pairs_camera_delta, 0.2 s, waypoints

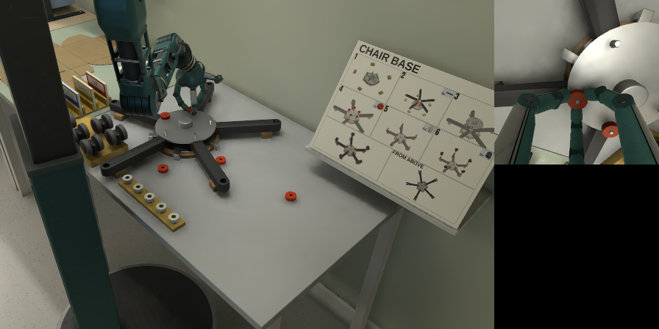R -179 -185 1513, -4 79 61, -72 41 -57, 23, tips 0 -19 151, 18 11 152, -17 10 151. Base. Camera 1640, 4 -79 -61

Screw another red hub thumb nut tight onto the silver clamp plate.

position x=+0 y=+0 z=+0 rotation rx=-1.5 ry=+33.9 rz=+26.5 grip=-14 thumb thumb_x=+0 thumb_y=+28 thumb_z=-17 index index_x=-37 index_y=-21 index_z=-30 middle middle_x=+35 middle_y=-20 middle_z=-28 | base forward=+0 left=+0 turn_left=+0.0
